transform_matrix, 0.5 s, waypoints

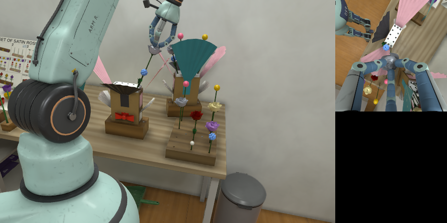R 379 -342 354, 6 34 -94, 87 -47 -11, 21, tips 0 -20 145, 15 9 144, -15 8 144. Base. Camera -524 -73 570, 83 -31 -47, -31 -95 7
matrix: 0.482 0.874 0.062 0.379 0.814 -0.473 0.336 -0.342 0.323 -0.112 -0.940 0.354; gripper: 0.021; thumb: 0.000 -0.020 0.145; index: 0.015 0.009 0.144; middle: -0.015 0.008 0.144
base: 0.000 0.000 0.000

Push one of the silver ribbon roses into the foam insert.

matrix: 0.482 0.874 0.060 0.381 0.814 -0.472 0.337 -0.332 0.323 -0.113 -0.940 0.327; gripper: 0.010; thumb: 0.000 -0.019 0.145; index: 0.014 0.008 0.144; middle: -0.013 0.008 0.144
